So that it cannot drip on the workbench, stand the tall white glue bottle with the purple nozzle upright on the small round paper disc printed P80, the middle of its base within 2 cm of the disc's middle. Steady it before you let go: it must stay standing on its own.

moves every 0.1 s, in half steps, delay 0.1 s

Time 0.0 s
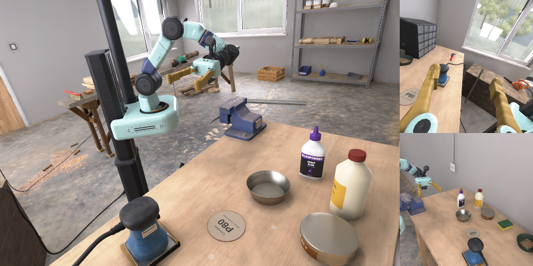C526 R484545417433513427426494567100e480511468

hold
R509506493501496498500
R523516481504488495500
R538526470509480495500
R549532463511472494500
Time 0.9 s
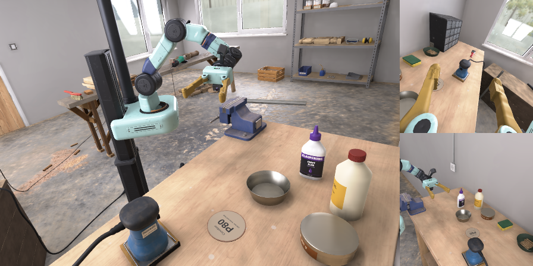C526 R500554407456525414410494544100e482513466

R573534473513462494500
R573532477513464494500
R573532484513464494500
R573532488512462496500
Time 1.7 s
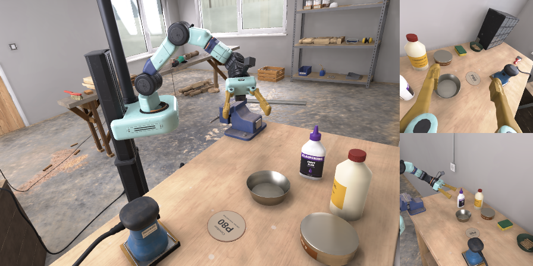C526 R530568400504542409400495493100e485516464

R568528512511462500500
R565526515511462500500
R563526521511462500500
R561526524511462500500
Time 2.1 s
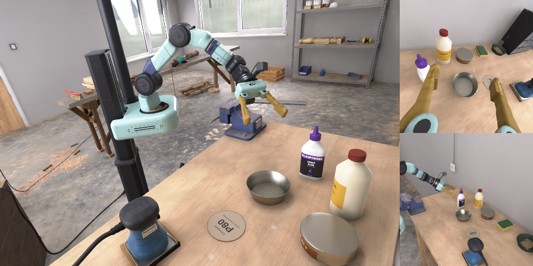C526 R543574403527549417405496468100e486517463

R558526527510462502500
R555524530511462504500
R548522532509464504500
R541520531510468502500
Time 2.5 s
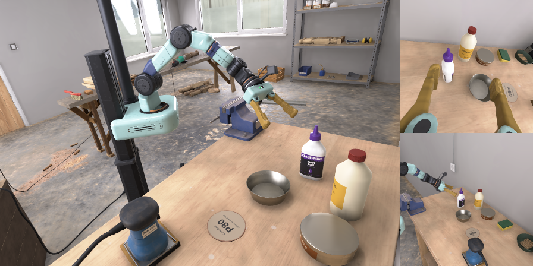C526 R555579408545556430417498444100e487518462

R534518528508474501500
R525514523506480502500
R515508517504486501500
hold
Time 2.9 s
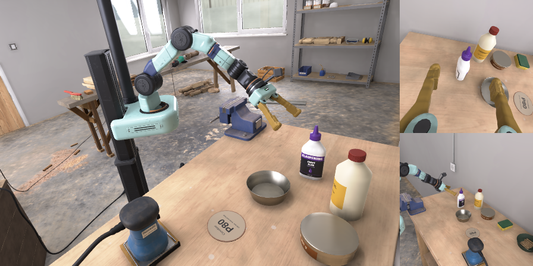C526 R561583414555559442428499431100e488519461

R500500500
hold
hold
R502504494
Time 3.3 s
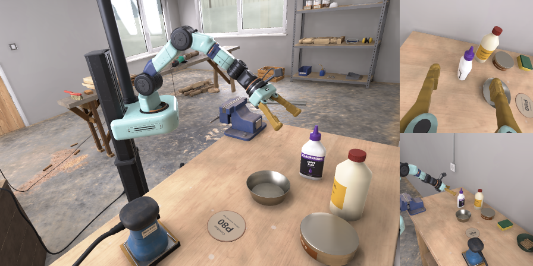C526 R562583414556560443429500430100e488519461

R506508490
hold
R501502496
hold
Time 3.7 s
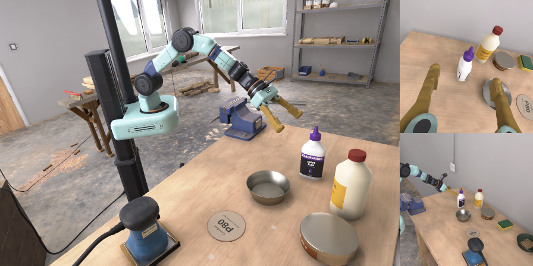C526 R562584413556560443429500430100e488521460

hold
hold
hold
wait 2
R507520492500498500500
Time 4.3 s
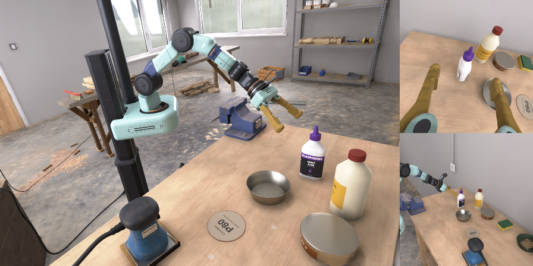C526 R562584413556560443429500430100e488520460

R516540481
R529558471500496500500
R536564463500492500500
R538560463
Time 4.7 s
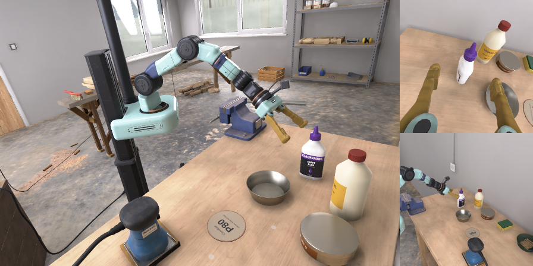C526 R567593408558560444431500428100e492527457

R535550466501496498500
R530536473
R524524477
R519518484
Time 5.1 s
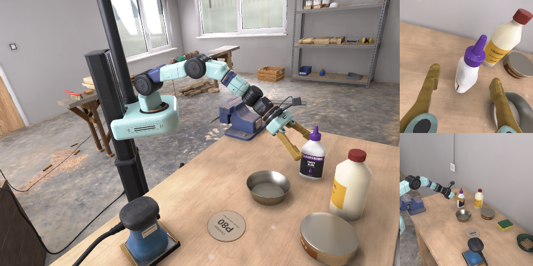C526 R573603402559560446432500426100e497541452

R516514487498500499478
R513512488
R510510491
R507506494
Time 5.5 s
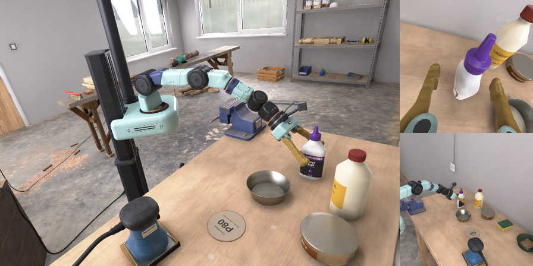C526 R576606399559559446432500426100e498550451

R504504495
R504504495
R503504497
R503502499
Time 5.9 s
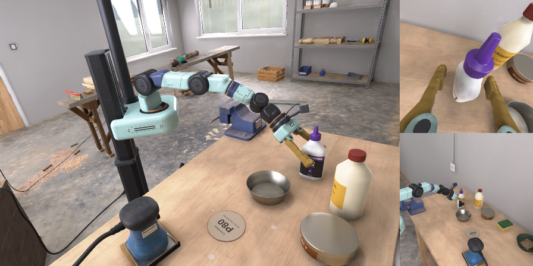C526 R577607398559559446433500426078e498555450

hold
hold
R500500500500500500460
R500500500500500500460
R500500500500500500460
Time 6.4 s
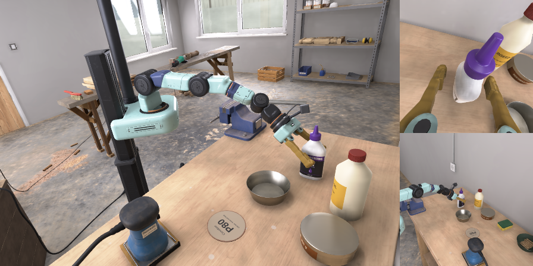C526 R577607398559559446432500426078e498556450

hold
R500500500500500500462
hold
hold
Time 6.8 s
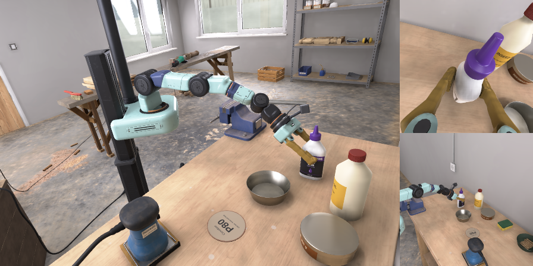C526 R577607398559559446432500426041e498556450

hold
R500500500500498500493
hold
R500498500
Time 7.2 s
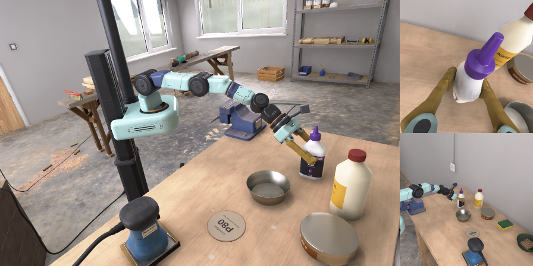C526 R577607398560559446433500426040e498556450

R501490498
R499478497
R498464499
R497456501
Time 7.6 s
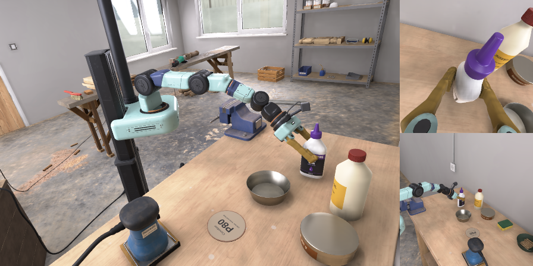C526 R578604398560559446433500426040e498554450

R499458502
R499466502
R500480500
hold
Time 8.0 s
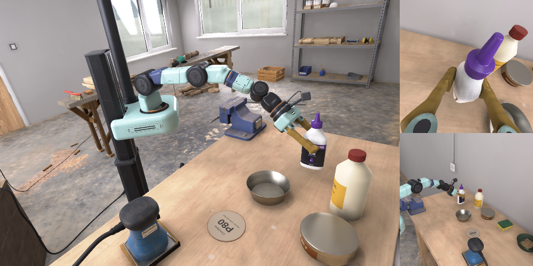C526 R577597398560559446433500426040e498548450

hold
hold
R494476498500502500500
R486456492500504500500
R463442479500510500500
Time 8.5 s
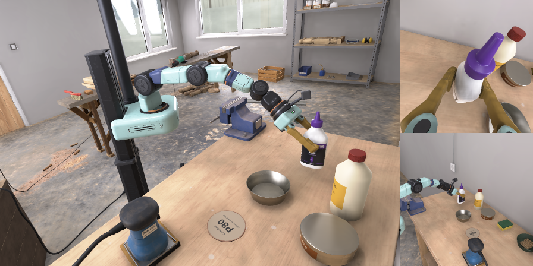C526 R577595398560559446433500426040e497546450

R440442466500516500500
R423452456500520500500
R411464448500522500500
R405476445500524500500
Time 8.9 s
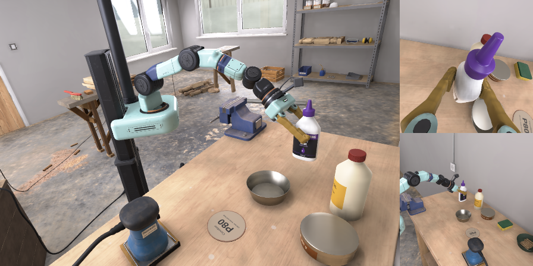C526 R566584391554559440426500433040e492532450

R404484445499526502500
R402492444499528502500
R402496442500528500500
R402502442500526500500
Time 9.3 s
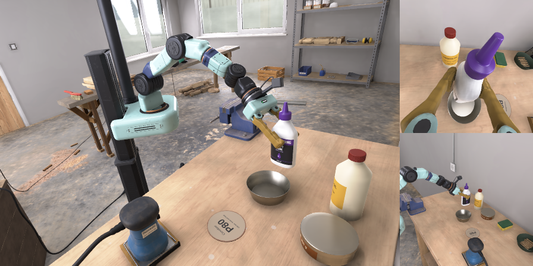C526 R547580380543559432415500447040e484523447

R402508444499526502500
R402516444499526502500
R404524445499526502500
R408536449500524500500
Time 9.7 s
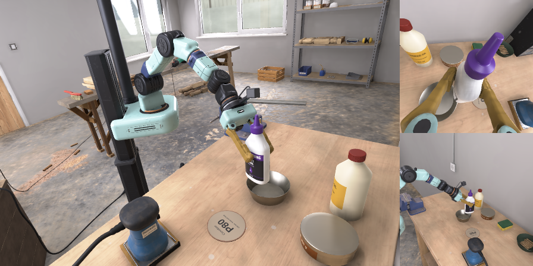C526 R527582368530559425407500463040e478521443

R415544454500522500500
R433554463499518502500
R452558475499514502500
R473554487
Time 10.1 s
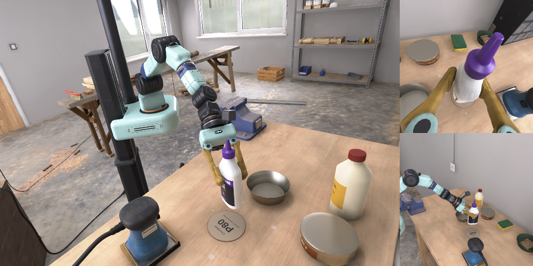C526 R510590358519560422403500477040e475524437

R487544495500504500500
R494526500
hold
hold
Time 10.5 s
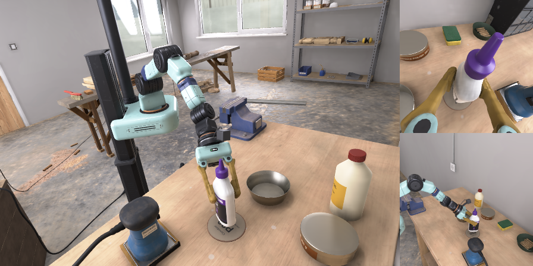C526 R506600356515559421402499481040e476530433

hold
hold
R499510502
R501522503
R501526503
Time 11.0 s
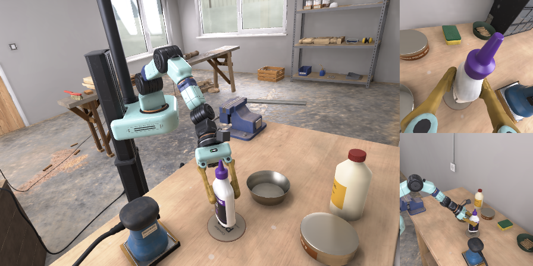C526 R506601356515559421402499481040e476530433

R499522502
R499518502
R499512502
R499506502
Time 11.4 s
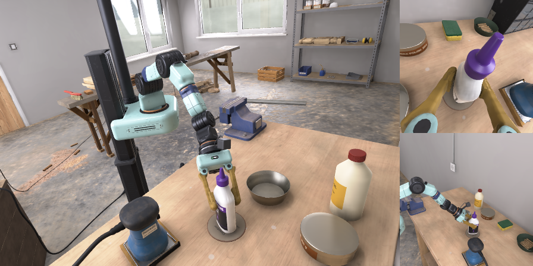C526 R506606356515559421402499481040e477534432

hold
hold
R500502500500500500528
hold
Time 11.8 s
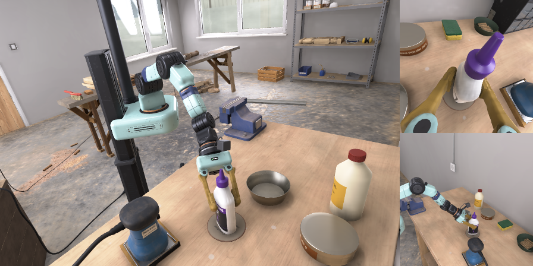C526 R506606356515559421402500481040e477534432

hold
hold
R500502500
hold
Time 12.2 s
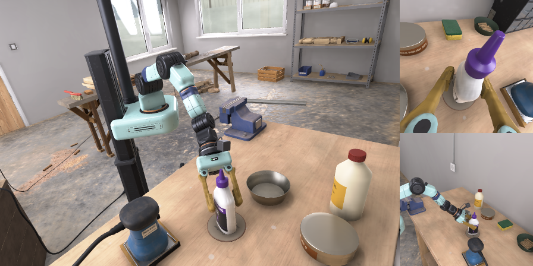C526 R506607356515559421402500481061e477534432

hold
hold
R498492510500500500532
R495480524
R491464544
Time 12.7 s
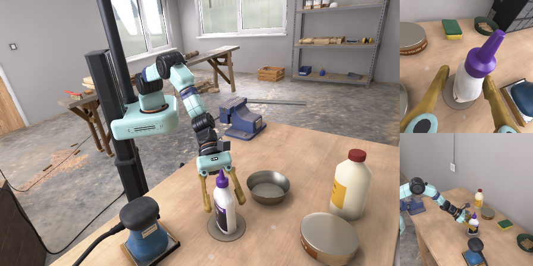C526 R506606357515559421402500481068e477534432

R488448562
R487436570
R485432570
R487438559
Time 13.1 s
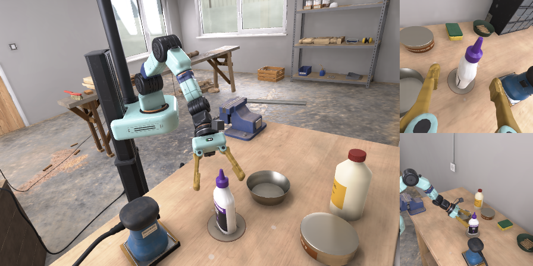C526 R504596368516559421402500480100e475521440

R491448546
R495466530502500501500
R497486514
hold
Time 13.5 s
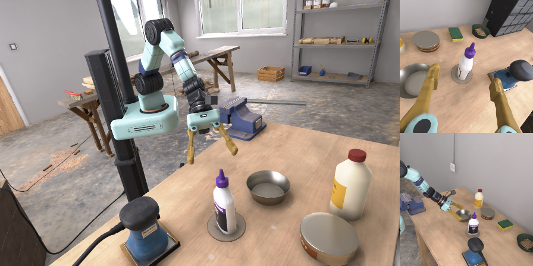C526 R502585379516559421402500480100e470511449

hold
hold
hold
hold
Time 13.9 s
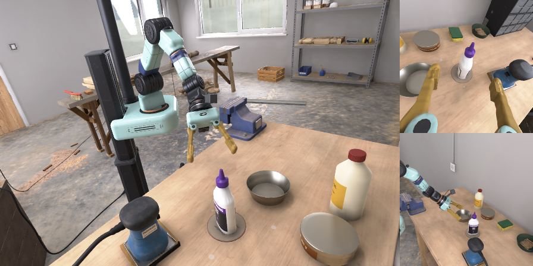C526 R502585379516559421402500480100e470511450

hold
hold
hold
hold
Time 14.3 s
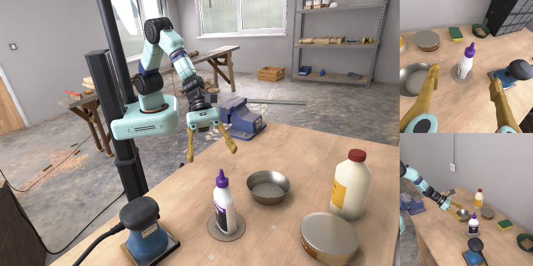C526 R502585379516559421402500480100e470511450

hold
hold
hold
hold
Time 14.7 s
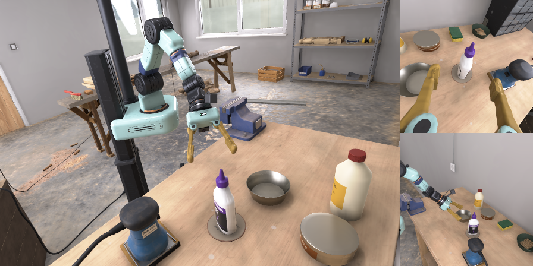C526 R502585379516559421402500481100e470511450

done
